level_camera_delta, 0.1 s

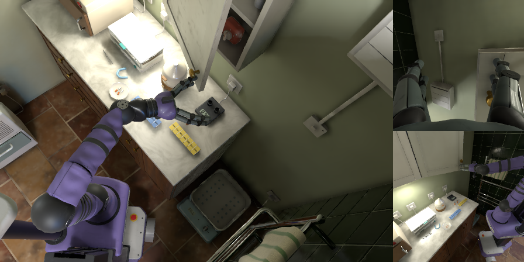R 122 949 436, 94 19 29, -29 1 96, 126, tips 18 -75 147, 18 74 147, -18 75 147, -18 -74 147. Camera 1460, 11 94 33, 99 -12 0

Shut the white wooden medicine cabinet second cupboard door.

R543500520501501500500t500500500i500500500m500499500
